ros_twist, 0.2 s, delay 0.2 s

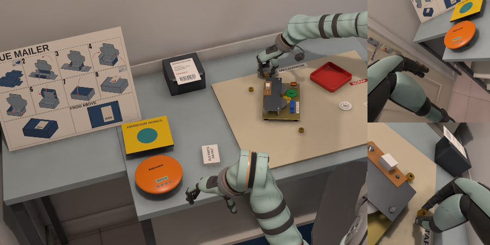R 461 -546 34, -1 0 -100, 96 29 0, 4, tips 13 27 104, 14 50 106, 6 38 52. L 392 102 194, 0 0 -100, -100 0 0, 81, tips 13 10 103, 18 -89 104, 3 -89 105. Base. Camera 83 775 1222, 33 -62 -71, -92 -39 -8

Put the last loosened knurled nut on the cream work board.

right_twist: {linear: {x: 0.000, y: 0.002, z: -0.017}, angular: {x: 0.02, y: 0.03, z: -0.02}}
right_gripper: {position: 0.000}
right_thumb: {thumb_x: 0.000, thumb_y: 0.000, thumb_z: 0.000}
right_index: {index_x: 0.000, index_y: 0.000, index_z: 0.000}
right_middle: {middle_x: 0.000, middle_y: 0.000, middle_z: 0.000}
left_twist: {linear: {x: 0.000, y: 0.000, z: 0.000}, angular: {x: 0.00, y: 0.00, z: 0.00}}
left_gripper: {position: 0.081}
left_thumb: {thumb_x: 0.000, thumb_y: 0.000, thumb_z: 0.000}
left_index: {index_x: 0.000, index_y: 0.000, index_z: 0.000}
left_middle: {middle_x: 0.000, middle_y: 0.000, middle_z: 0.000}
cmd_vel: {linear: {x: 0.000, y: 0.000}, angular: {z: 0.00}}
